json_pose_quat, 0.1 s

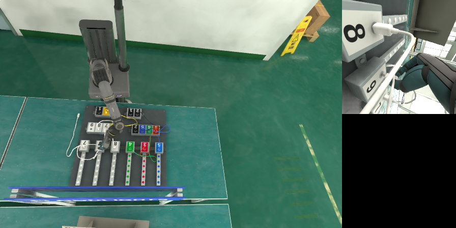R 553 -30 72, -9 -74 -67, 99 -10 -3, 2, tips 14 30 104, 13 51 105, 6 38 53. Base. Camera 997 194 1366, -44 20 -88, 14 98 15
{"arm": {"position": [0.553, -0.030, 0.072], "rotation": [0.265, 0.673, 0.616, -0.311], "gripper": 0.002, "thumb": [0.014, 0.030, 0.104], "index": [0.013, 0.051, 0.105], "middle": [0.006, 0.038, 0.053]}, "base": [0.000, 0.000, 0.000]}

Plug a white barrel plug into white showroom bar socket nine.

{"arm": {"position": [0.553, -0.029, 0.069], "rotation": [0.265, 0.673, 0.617, -0.312], "gripper": 0.000, "thumb": [0.014, 0.038, 0.102], "index": [0.014, 0.043, 0.103], "middle": [0.005, 0.038, 0.053]}}
